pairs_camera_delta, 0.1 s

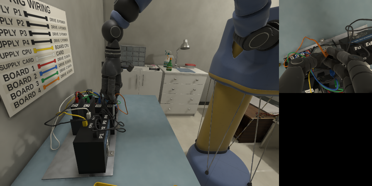R -115 20 556, -7 91 40, -32 36 -88, 0, tips 0 -9 177, 15 11 179, -15 5 176. Base. Camera 1231, 7 -91 -41

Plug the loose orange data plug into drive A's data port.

position x=+0 y=+0 z=+0 rotation rx=+0.0 ry=+0.0 rz=+0.1 thumb thumb_x=+0 thumb_y=+8 thumb_z=-3 index index_x=+0 index_y=-10 index_z=-4 middle middle_x=+0 middle_y=-2 middle_z=-1 | base forward=+0 left=+0 turn_left=+0.0
